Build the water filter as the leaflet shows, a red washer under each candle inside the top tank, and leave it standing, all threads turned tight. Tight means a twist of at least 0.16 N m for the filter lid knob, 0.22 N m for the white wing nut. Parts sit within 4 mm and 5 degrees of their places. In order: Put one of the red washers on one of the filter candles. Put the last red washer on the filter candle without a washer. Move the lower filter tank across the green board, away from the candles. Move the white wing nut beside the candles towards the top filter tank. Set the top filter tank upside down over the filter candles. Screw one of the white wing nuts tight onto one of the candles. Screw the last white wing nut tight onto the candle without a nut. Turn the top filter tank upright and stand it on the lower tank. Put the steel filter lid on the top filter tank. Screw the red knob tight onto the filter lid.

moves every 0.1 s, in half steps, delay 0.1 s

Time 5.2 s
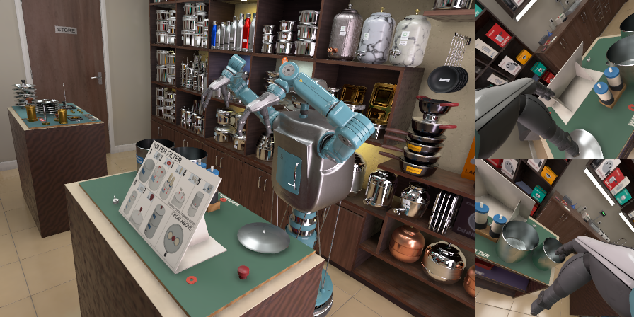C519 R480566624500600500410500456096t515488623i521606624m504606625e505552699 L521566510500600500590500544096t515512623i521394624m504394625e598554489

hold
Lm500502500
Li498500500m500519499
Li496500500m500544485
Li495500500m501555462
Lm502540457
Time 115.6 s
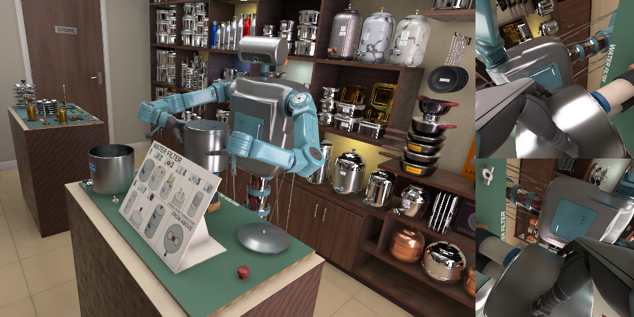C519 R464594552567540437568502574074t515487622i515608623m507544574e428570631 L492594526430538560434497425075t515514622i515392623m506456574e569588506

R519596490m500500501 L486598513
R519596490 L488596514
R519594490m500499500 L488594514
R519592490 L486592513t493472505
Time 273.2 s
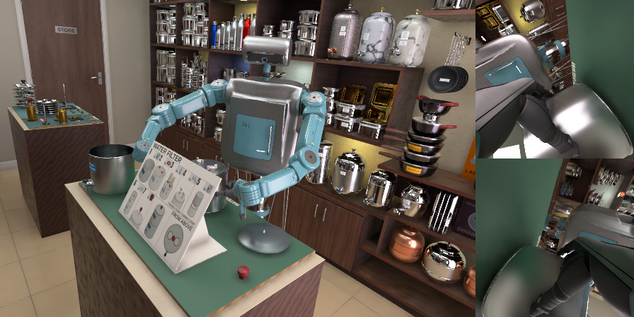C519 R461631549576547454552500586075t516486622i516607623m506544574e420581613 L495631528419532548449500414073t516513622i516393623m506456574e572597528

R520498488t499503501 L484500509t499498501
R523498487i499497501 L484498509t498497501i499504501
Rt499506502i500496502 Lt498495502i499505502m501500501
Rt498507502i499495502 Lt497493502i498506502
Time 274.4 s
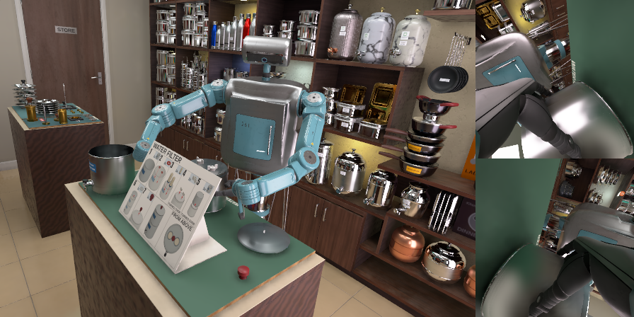C519 R462630548576547454552499585076t517485622i516608623m507544572e420581613 L494631529419533548449500414078t517516622i516390622m506456573e571597528

R520454488t495511502i498491503 L485450508t495487504m500500503
R520444488i499490503 L485440508t494486504i498515505
R520438488t494509501i499489503m499501507 L485434508i498516505
R519436490t493508501 L484432509t493485504i498517505m500500504
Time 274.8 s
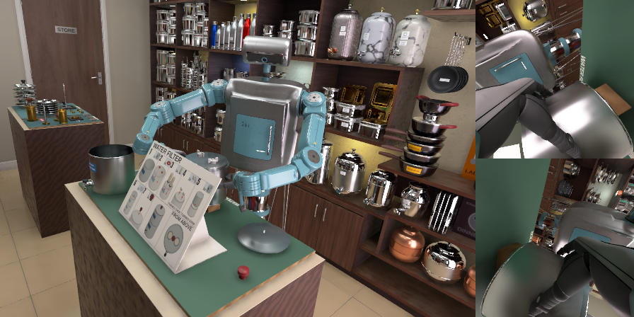C519 R462621548576546454552500585075t517486622i516608623m506543573e418578615 L494622528419533548449500414077t517516622i516390622m506457573e574596526

R520434492i498488504m500501507 L483430511t493484504i498518505
R521426495 L484422514t493483504i498518505
R524418497t493507501i498487504 L487414516t493483504i498519505
R536416505e487462507 L498412526t492482504i497519505
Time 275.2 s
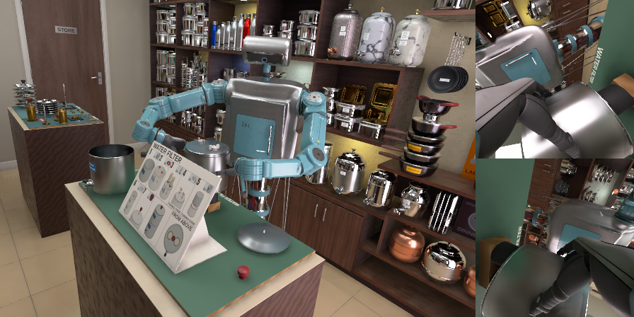C519 R462607548576546454552500585074t517486622i516608623m506543574e415573617 L494608529419533548449500414076t517516622i516391623m506457574e577593524

R546422515t492507501i498487504 L508418536i497520505
R552438521i498487504 L514434542t493480504i497521505m500499504
R550456517t492508501 L512454538
R537478506i498486504 L499474527t493479505i497522506
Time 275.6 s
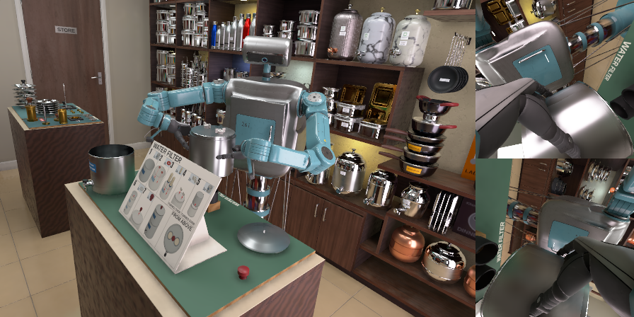C519 R468593553576547454552500585074t516485622i516607623m506542574e412566621 L500594533419533548449500414077t516516622i516391623m506457574e583591521

R525490495m499502507 Lt493478505
L482492513t492478505i496523506
Lt492477505i496523505
Ri497486504 Lt492476505i496524505m499499504
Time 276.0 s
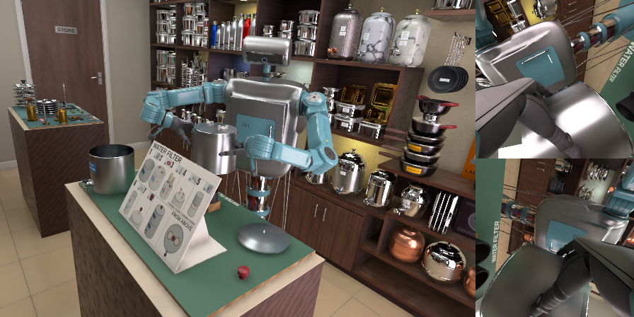C519 R469592554576547454552499585074t515485622i516607623m506542574e411565623 L501592534419533548449500414076t516516622i516392623m506457574e586591521

L482494513t492475505
Rm500503506 Li496525505 B500499498
Ri497485504 Lt492474505i496526506 B500498496
Rt492508500 Li496527506 B499497494
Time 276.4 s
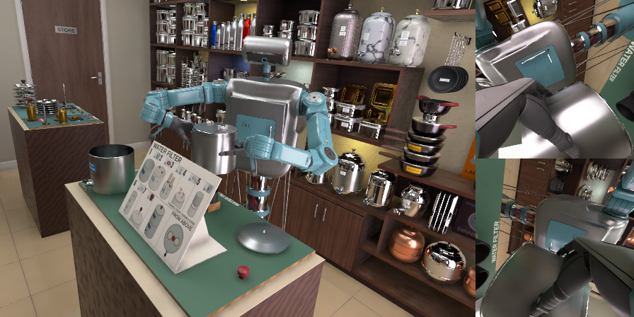C519 R469592555576547454552499585074t516486622i516607623m506543574e411565623 L501592535419533548449500414076t515515622i516391623m506457574e586591521

Lt492473505 B498495492
Ri497484504m500502506 Li496528506 B498494489
Rt495508501 Lt492472505 B498493487
Rt498508502 Lt493471505i496528505m501499503 B498492486
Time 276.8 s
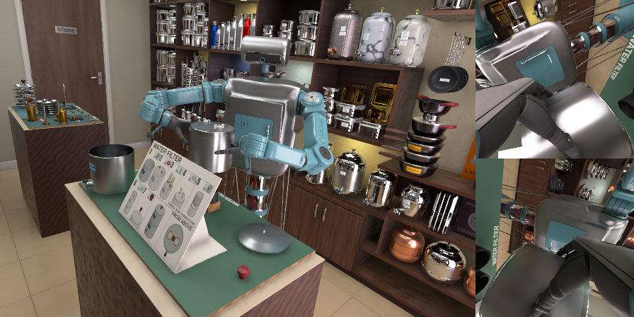C519 R465592559574546452554499584075t515484621i516606624m506543574e410565628 L497592538420533551446500416076t515516622i516393623m506457575e581591522

Rt498509502 Lt493470505 B498491485
Li497529505 B498491484
Rt496509502i497485504 Lt493469505 B498491483
Rt496509502 Lt493468505 B498491484
